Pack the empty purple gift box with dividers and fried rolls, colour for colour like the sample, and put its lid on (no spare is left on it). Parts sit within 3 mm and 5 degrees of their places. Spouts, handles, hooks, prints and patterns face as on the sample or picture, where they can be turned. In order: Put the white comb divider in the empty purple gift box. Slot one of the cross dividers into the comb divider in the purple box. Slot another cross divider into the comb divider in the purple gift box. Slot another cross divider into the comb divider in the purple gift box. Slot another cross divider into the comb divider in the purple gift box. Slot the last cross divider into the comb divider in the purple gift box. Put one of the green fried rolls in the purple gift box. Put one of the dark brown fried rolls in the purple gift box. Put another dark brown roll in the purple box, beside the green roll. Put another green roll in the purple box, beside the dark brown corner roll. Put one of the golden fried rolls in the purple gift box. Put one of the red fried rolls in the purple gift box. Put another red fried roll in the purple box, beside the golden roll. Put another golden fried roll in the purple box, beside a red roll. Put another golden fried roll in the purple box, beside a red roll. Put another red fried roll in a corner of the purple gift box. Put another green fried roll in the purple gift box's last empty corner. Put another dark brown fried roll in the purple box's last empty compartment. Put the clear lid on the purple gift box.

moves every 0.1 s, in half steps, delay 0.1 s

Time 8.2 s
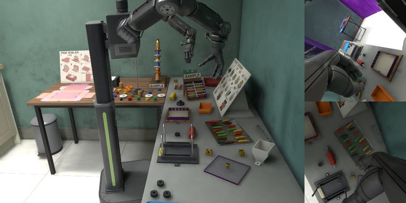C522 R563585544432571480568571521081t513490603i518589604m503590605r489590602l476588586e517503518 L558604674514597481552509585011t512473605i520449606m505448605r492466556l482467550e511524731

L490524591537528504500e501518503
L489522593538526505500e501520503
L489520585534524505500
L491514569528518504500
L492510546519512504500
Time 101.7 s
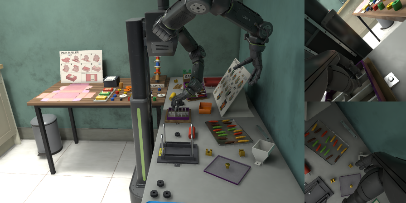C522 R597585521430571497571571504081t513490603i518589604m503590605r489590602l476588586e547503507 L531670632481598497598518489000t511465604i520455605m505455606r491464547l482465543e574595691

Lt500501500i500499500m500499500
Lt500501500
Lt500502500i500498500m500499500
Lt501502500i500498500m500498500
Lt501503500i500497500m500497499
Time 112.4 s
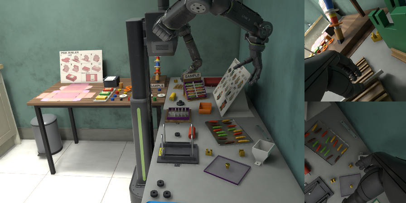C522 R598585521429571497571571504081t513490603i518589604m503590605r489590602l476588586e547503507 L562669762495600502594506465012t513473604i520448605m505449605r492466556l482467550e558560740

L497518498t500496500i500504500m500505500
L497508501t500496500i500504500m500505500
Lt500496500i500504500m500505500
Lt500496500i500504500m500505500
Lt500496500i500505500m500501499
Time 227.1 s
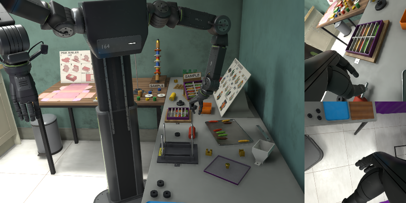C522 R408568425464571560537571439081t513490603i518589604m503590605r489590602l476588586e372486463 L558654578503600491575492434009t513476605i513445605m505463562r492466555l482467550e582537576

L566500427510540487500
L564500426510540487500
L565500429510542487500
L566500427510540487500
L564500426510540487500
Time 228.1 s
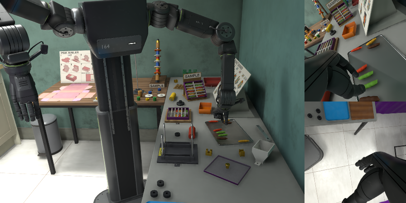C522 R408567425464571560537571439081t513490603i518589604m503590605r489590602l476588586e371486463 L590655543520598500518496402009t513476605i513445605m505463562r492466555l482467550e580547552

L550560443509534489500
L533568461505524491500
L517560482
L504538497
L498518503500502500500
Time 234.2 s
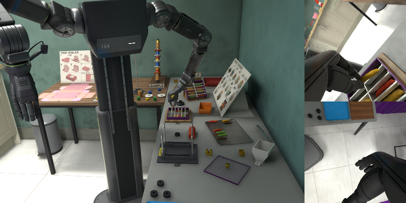C522 R408567425464571560537571439081t513490603i518589604m503590605r489590602l476588586e372486463 L527660626497597476599500487000t513469605i513451606m505463559r492466552l482467547e565551601

hold
L497506501502504497500
L497514501503506495500
L497522501505506496500
L499526502504504497500
L499528502
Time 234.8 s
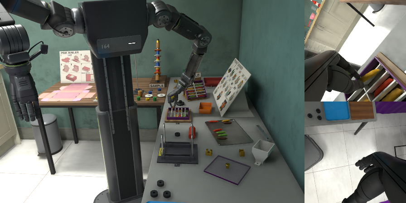C522 R408567425464571560537571439081t513490603i518589604m503590605r489590602l476588586e372486463 L527662626498597478599498485000t513469605i513451606m505463559r492466552l482467547e564553600

L499526502
L499518502
hold
hold
hold
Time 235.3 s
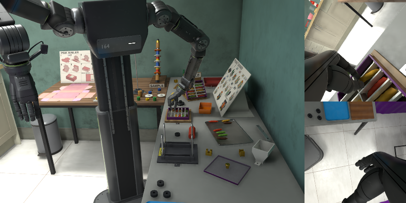C522 R408567425464571560537571439081t513490603i518589604m503590605r489590602l476588586e372486463 L527667626499598479599498484000t513469605i513451606m505463559r492466552l482467547e562557600

Lt500496499i501505499
Lt500499500i500502500
Lt500501500i500499500
Lt500501500
Lt500502500i500498500
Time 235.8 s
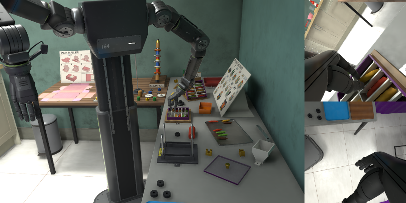C522 R408567425464571560537571439081t513490603i518589604m503590605r489590602l476588586e372486463 L527667626499598479599498484001t513470606i513450607m505463559r492466552l482467547e562557600

Lt500502500i499497500
Lt500506499i499495499m500500501r500500501l500500501
Lm500500502r500500502
Ll500500501
Lt500501500i500499500m500500502r500500502l500500501
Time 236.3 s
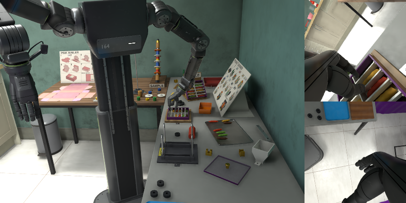C522 R408567425464571560537571439081t513490603i518589604m503590605r489590602l476588586e372486463 L527667626499598479599498484009t513476605i513446605m505463560r492466553l482467548e562557600

Ll500500501
Ll500500501
Lm500500501r500500501l500500501
Ll500500501
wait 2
L499480502
L501460498500498500500
L514442487501488503500
L528438474503476506500
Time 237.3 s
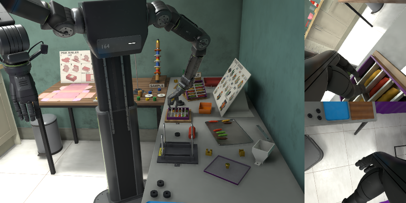C522 R408567425464571560537571439081t513490603i518589604m503590605r489590602l476588586e372486463 L527663626499598479599498485010t513476605i513445606m505463562r492466555l482467550e565552600

L544450463507464508500
L549466458507460508500
L550482455506458510500
L550492455506458510500
L552496456506458510500
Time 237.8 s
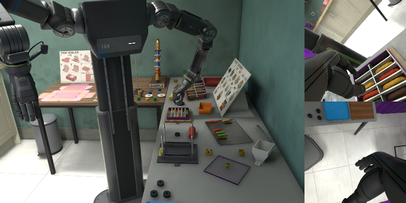C522 R408567425464571560537571440081t513490603i518589604m503590605r489590602l476588586e372486463 L535654619498599483600503509010t513476605i513445606m505463562r492466555l482467550e571545597

L552498456509458509500
L550500455509458509500
L550500455507458508500
L550500457507458508500
L552500456507458508500
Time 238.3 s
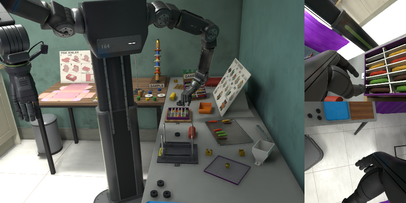C522 R408567425464571560537571439081t513490603i518589604m503590605r489590602l476588586e372486463 L547654608495599488591509540010t513476605i513445606m505463562r492466555l482467550e572544594

L550500457507458508500
L550500455507458508500
L550500457507458508500
L551500458507458508500
L551500458507458508500
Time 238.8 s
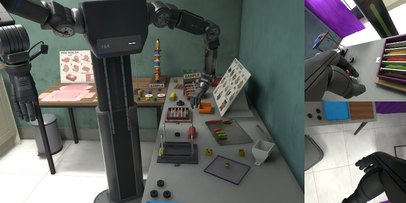C522 R408567425464571560537571439081t513490603i518589604m503590605r489590602l476588586e372486463 L558654598491599492573512568010t513476605i513445606m505463562r492466555l482467550e573544593

L550500455507456508500
L550500455509458509500
L550500455509458509500
L551500458507458508500
L551500458507458508500
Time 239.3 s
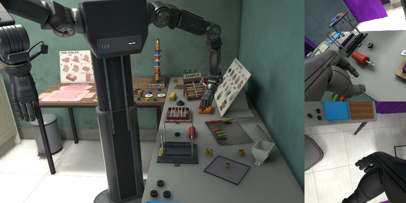C522 R408567425464571560537571439081t513490603i518589604m503590605r489590602l476588586e372486463 L571654587486599495543511590010t513476605i513445606m505463562r492466555l482467550e574545591

L551498458507458508500
L551498458507458508500
L550500455507458508500
L550504457508458507500
L550510457509458508500
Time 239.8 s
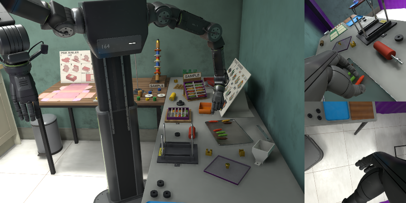C522 R408567425464571560537571439081t513490603i518589604m503590605r489590602l476588586e372486463 L581654578481598495515508599010t513476605i513445606m505463562r492466555l482467550e575545589

L551518458509458509500
L550536457507458508500
L545554461505462507500
L531562474505474503500
L517558486503486502500
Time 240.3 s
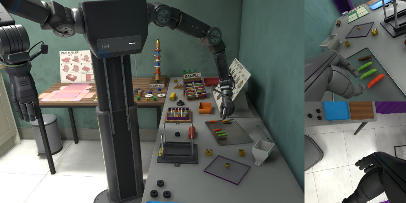C522 R408567425464571560537571439081t513490603i518589604m503590605r489590602l476588586e372486463 L592660569475597494483501599010t513476605i513445606m505463562r492466555l482467550e573552586

L505538496
L500518500501498498500
hold
hold
hold
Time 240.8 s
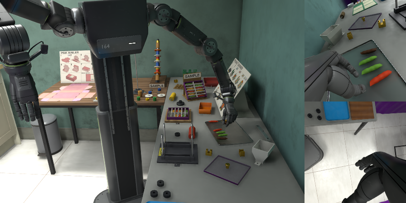C522 R408567425464571560537571439081t513490603i518589604m503590605r489590602l476588586e372486463 L594668567475597494476500597010t513476605i513445606m505463562r492466555l482467550e567563583

L486504501
L474510501498498499500
L465516501498496499500
L467522502
L476526502500496500500
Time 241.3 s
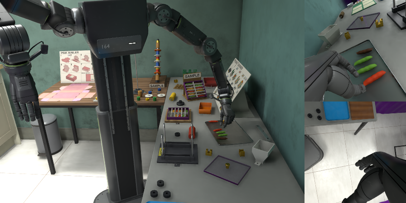C522 R408567425464571560537571439081t513490603i518589604m503590605r489590602l476588586e372486463 L590670567475597493475500597010t513476605i513445606m505463562r492466555l482467550e567562584

L486526501t500495500i500504500
L496518500t499493500i500506500
L499508497i501506500
Lt500494500i501506500
Lt500497499i500503499
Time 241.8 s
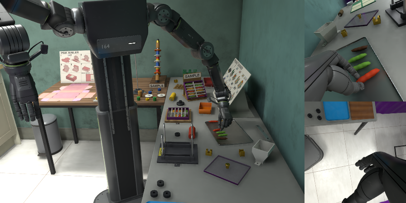C522 R408567425464571560537571439081t513490603i518589604m503590605r489590602l476588586e372486463 L588674567475597493474500596002t512471605i513450606m505463562r492466555l482467550e563568583

Lt501495498i501505498m500500499r500500499l500500499
Lm500500498r500500498
Lm500500497l500500498
Li500503499r499500498
hold
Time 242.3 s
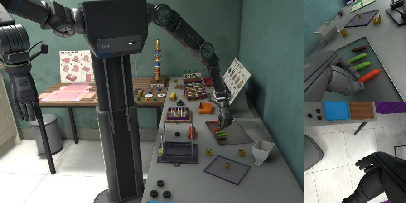C522 R408567425464571560537571439081t513490603i518589604m503590605r489590602l476588586e372486463 L588674566475597493474500596001t513470605i514451605m505463560r492466554l482467548e563567583

L499496502
L499480502
L498458503500502500500e542440515
L489428508497508498500
L476408514496516495500
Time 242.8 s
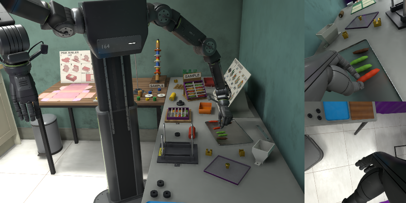C522 R408567425464571560537571439081t513490603i518589604m503590605r489590602l476588586e372486463 L588670567475597493474500597000t513470605i513451605m505463559r491466553l482467547e567563584

L461414524492528493500
L451432530491536492500
L445458533489542491500
L445474533490542490500
L445486533490542490500
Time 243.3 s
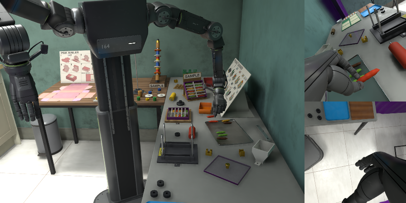C522 R408567425464571560537571439081t513490603i518589604m503590605r489590602l476588586e372486463 L579655572480598493497507600000t513470605i513451605m505463559r491466553l482467547e575544589

L445494536490542490500
L445498536490542490500
L444498535490542490500
L444498535490542490500
L444498535490542490500
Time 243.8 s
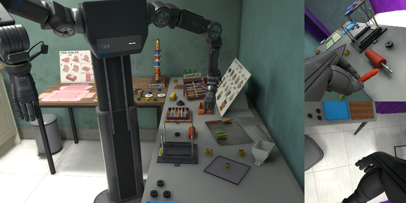C522 R408567425464571560537571439081t513490603i518589604m503590605r489590602l476588586e372486463 L568654580486599491530513595000t513470605i513451605m505463559r491466553l482467547e575543591

L445500536490542490500
L445500536491542488500
L444498535491542488500
L444498535491542488500
L445498536490542490500
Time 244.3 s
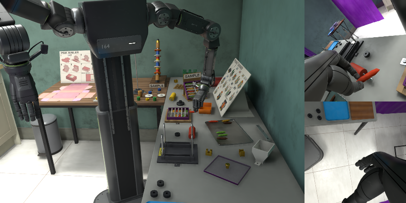C522 R408567425464571560537571439081t513490603i518589604m503590605r489590602l476588586e372486463 L556654587492599487560515579000t513470605i513451605m505463559r491466553l482467547e574543593

L446500534490542490500
L445500536491542491500
L445498536492542489500
L445498536491542488500
L445498536490542490500
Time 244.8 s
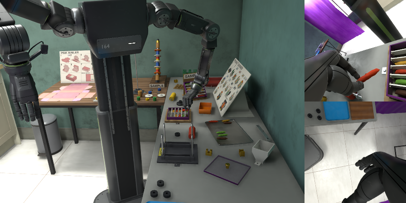C522 R408567425464571560537571440081t513490603i518589604m503590605r489590602l476588586e372486463 L544654595495598482583514555000t513470605i513451605m505463559r491466553l482467547e573543594

L445500536490540490500
L447500537490540490500
L445500536491542488500
L445500536491542488500
L445502536492542489500
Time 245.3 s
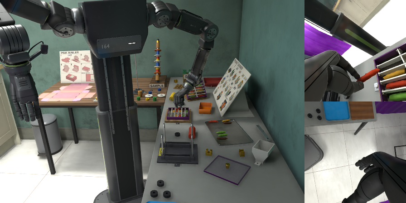C522 R408567425464571560537571439081t513490603i518589604m503590605r489590602l476588586e372486463 L533654602497597475596509525000t513470605i513451605m505463559r491466553l482467547e572544596

L448504535491542491500
L448510535491542491500
L449516533491538491500e484522507
L459526528493530492500
L474532518495520493500
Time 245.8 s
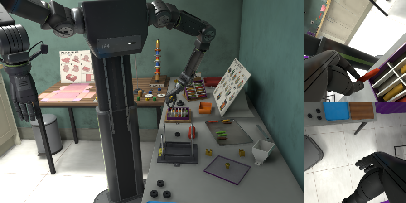C522 R408567425464571560537571439081t513490603i518589604m503590605r489590602l476588586e372486463 L520657610496595469600502492000t513470605i513451605m505463559r491466553l482467547e568548599

L485526510497510496500
hold
hold
hold
L501506498505502498500
L502514497509504496500
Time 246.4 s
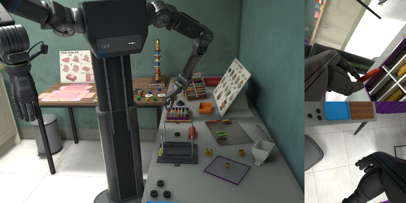C522 R408567425464571560537571439081t513490603i518589604m503590605r489590602l476588586e372486463 L519660611496595468599500487000t513470605i513451605m505463559r491466553l482467547e566550599

L503522495509506496500
L500526496506504497500
L499528497
L499528502
hold
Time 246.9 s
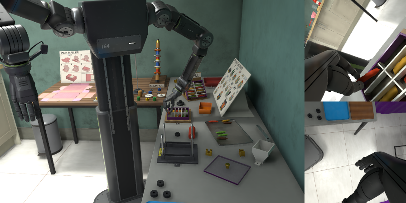C522 R408567425464571560537571439081t513490603i518589604m503590605r489590602l476588586e372486463 L519665610497596473599498484000t513470605i513451605m505463559r491466553l482467547e565555597

L499510502
hold
hold
hold
Lt500497499m500500499r500499499
Lt500499500i500501500r500500499
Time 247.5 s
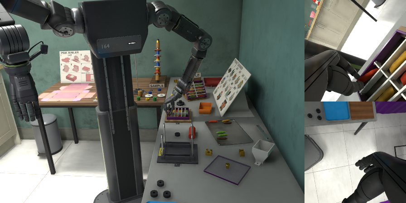C522 R408567425464571560537571439081t513490603i518589604m503590605r489590602l476588586e372486463 L519667610497596473599498484000t513470605i513451605m505463559r491466553l482467547e564556597

Lt500501500i500499500m500500501r500501500
Lt500501500i500499500m500500501r500500501
Lt500502500i500498500
Lt500503500i499497500
Lt500504500i499496500
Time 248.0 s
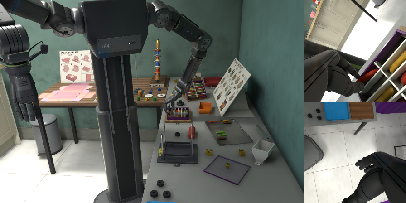C522 R408567425464571560537571439081t513490603i518589604m503590605r489590602l476588586e372486463 L519667610497596473599498484003t512472605i513449606m506463560r491466553l482467547e564556597

Lm500500501r500500501l500500501
Li500498500r500500502
Lm500500501l500500501
Lm500500501l501500501
Lr500500501l501500501
hold
Lm500501501l500500501
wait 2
L499480502
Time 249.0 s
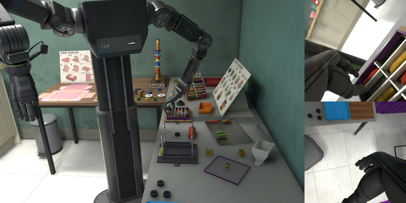C522 R408567425464571560537571439081t513490603i518589604m503590605r489590602l476588586e372486463 L519667610497596473599498484008t512475605i513445606m506463562r491466555l482467550e564556597

L503460499501502498500
L518440485505512496500
L533436470506522494500
L548450456509532491500
L552468451510536490500
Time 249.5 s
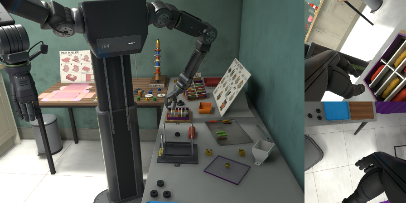C522 R408567426464571560537571439081t513490603i518589604m503590605r489590602l476588586e372486463 L524656606498597477596496473008t512475605i513445606m506464562r491466555l482467550e573545593

L552484451510534490500
L547492457509530491500
L542498462509526491500
L538500469507522492500e522496432
L533500475506518494500e515494453
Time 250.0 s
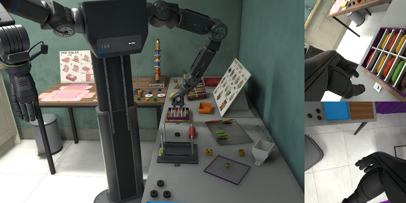C522 R408567425464571560537571439081t513490603i518589604m503590605r489590602l476588586e372486463 L533654597500599484588493453008t512476605i513445606m506464562r491466555l482467550e579542579

L525500480506516494500e507496474
L521500482506514494500e505494482
L521500482504516493500e504494489
L530500475507520492500e504492493
L542502462508528491500e504490497
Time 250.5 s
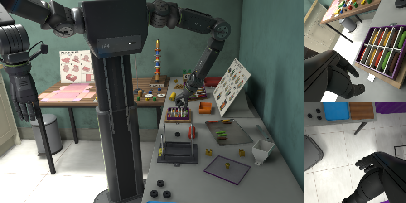C522 R408567425464571560537571439081t513490603i518589604m503590605r489590602l476588586e372486463 L538654593502599487581491442008t512476605i513445606m506464562r491466555l482467550e582540573

L555502451511534488500e502492501
L560500446512538486500e502494501
L560500446512540486500e500502496
L560500446512540486500e500506491
L558500445512540486500e498514487
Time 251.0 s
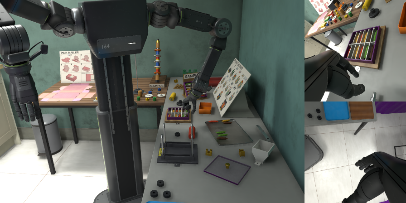C522 R408567425464571560537571439081t513490603i518589604m503590605r489590602l476588586e372486463 L552654580509599495559491420008t512476605i513445606m506464562r491466555l482467550e582539572

L558500445512540486500
L558500445512540486500
L558502445511538488500
L558504445512538486500
L558512445512540486500
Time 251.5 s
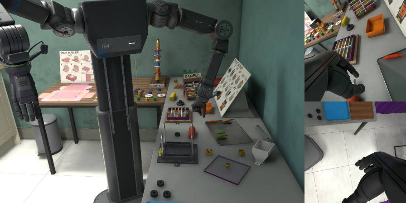C522 R408567425464571560537571439081t513490603i518589604m503590605r489590602l476588586e372486463 L564654569516599500535494406008t512476605i513445606m506464562r491466555l482467550e582542567

L556528449511540485500
L552550451510536487500
L540562461508528491500
L523562476506518494500
L509548491
